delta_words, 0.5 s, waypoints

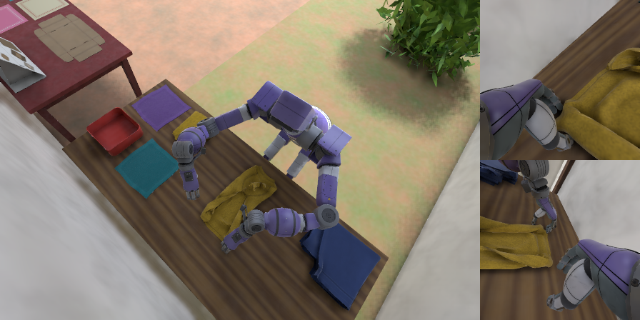R -144 1074 380, 0 100 0, 22 0 -98, 52, tips 15 13 124, 21 80 125, 4 80 125, -13 81 122. L 30 1182 167, 0 100 0, 81 0 59, 52, tips 15 -13 124, 21 -80 125, 4 -80 125, -13 -80 122. Base. Camera 1196, 5 89 44, 100 -6 0

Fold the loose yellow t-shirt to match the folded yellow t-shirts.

R right 0 open 1t500499500i500501500m500500500r500500500 L down 4 close 19t500495500i500505500m500505500r500505500 B500500500
